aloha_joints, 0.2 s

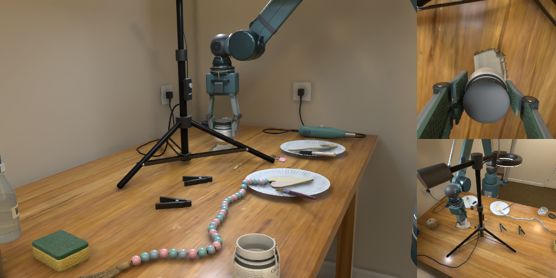R joints 2 29 136 0 90 -102, 795 -32 79, 0 0 -100, 98 18 0, 72. Torso joints 73. Camera 168 1242 376, 46 -86 -23, -88 -47 -2
[0.041, 0.510, 2.382, -0.003, 1.574, -1.788, 0.44, 0.073]

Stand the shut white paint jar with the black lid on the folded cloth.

[0.041, 0.520, 2.395, -0.003, 1.574, -1.788, 0.36, 0.073]
